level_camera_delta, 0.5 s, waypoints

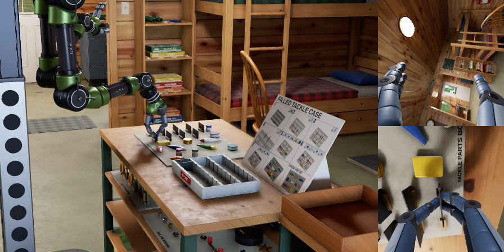R -136 675 2366, -5 100 -2, -93 -5 -36, 0, tips 0 -8 145, 12 7 146, -12 6 147. L -422 240 2963, 35 -29 89, 10 96 27, 126, tips 0 75 145, 12 -74 147, -12 -74 147. Base. Camera 718, 0 26 97, 100 -1 0

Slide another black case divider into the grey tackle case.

R503460493499503500500t500519489i500485492m500485492 L500500500i500500500m500500500 B500500500
